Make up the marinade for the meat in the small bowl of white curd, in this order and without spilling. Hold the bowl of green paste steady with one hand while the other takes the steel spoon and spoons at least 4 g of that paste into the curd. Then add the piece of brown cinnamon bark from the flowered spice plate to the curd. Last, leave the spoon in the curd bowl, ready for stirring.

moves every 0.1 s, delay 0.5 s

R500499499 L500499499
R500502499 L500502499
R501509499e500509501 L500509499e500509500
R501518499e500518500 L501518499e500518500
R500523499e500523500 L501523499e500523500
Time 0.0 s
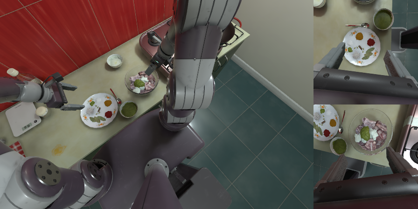C568 R493639357461591514549508587094e518531307 L407639314533590529547511412094e420540259

R500522499e500523501 L500522499e500522500
R500519499e500521498 L500519499e501521499
R500512499e500516496 L500512499e502516498
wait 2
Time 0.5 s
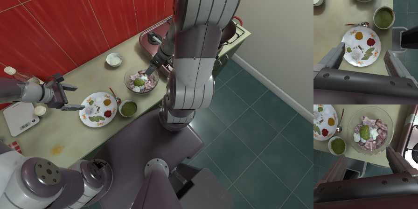C568 R493640357461591513549508587094e517531308 L407640314533590529547511412094e420540259

hold
hold
R501500499
R499501499500498500495 L503502499500500500489
R495502499501495499500 L509506497500500501500
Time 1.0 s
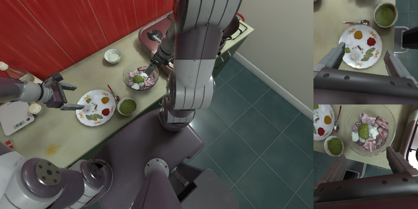C568 R493639357461591514549508587094e517531307 L407639314533590529547511412094e420540259

R489505499502490498494 L519513496500501502488
R483509499504483498500 L530521494501502503500
R479512500505478498495 L539526493503502503489
R476513500505476497500 L544529492506503502500
R475513500505475497495 L545530492508504500489
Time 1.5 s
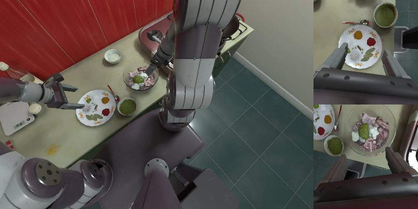C568 R492639357461591513546508588089e517531308 L409640314532590529547511412083e421540259

R474513499505474497500 L546531491510505498500
R474513499505474497495 L546530491511506494489
R474513499505474497500 L547529491511507490500e503528512
R475513500505475498495e489506511 L547528491510508488494e497529523
R474514501505475498500e481511515 L546527492509508486500
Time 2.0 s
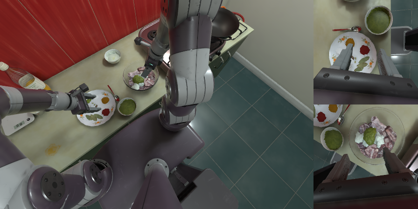C568 R481646357463593505510499599074e512535316 L428654311530589534542519411049e428544260

R474514501505474497495 L540523492507507486500
R474513501505474497500 L530516493504505488500
R475513500505475498495 L518509495502503492500
R475513500505474498500 L508503497
R476513500505474498495
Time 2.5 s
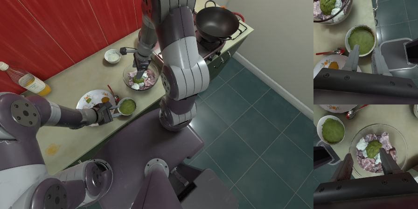C568 R467653357469595496460491591059e503540324 L455670307551574543534528410032e430558266

R476513500505474498500
R476514500505475498495
R475514501505475498500
R475513501505475498495
R475513502505475498500
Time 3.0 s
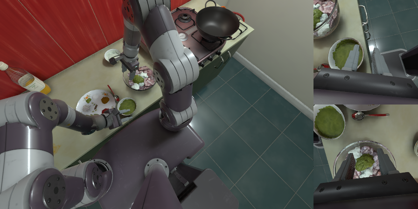C568 R454661358477597491423487562049e491547331 L461674305559568543533527410032e430566271

R476513501505474498495
R476514501505474497500
R475513502505474497495
R475513502505475498500
R475513502505475498495
